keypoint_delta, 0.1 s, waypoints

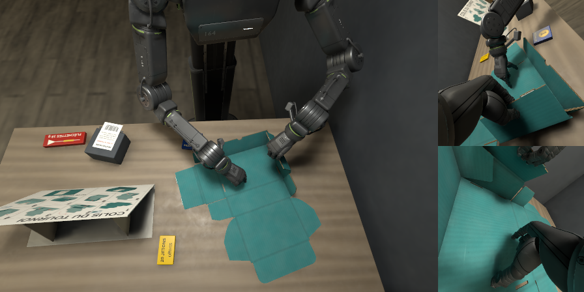R 97 816 248, 1 100 -1, 93 -1 -35, 55, tips 13 -8 103, 13 83 106, 5 36 62, -9 34 55, -18 33 50. L 229 696 317, 17 98 9, 84 -19 50, 2, tips 11 -26 105, 16 -39 104, 3 -41 103, -10 -44 102, -23 -51 94. Base. Camera 829, 4 90 43, 100 -4 0

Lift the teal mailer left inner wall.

R501513501510498497483500508t502504501i503489502m500500499r500500500l500500500 L511504500492502497500500501t500501500i500500499m500499500r500499500l500500500 B501500501
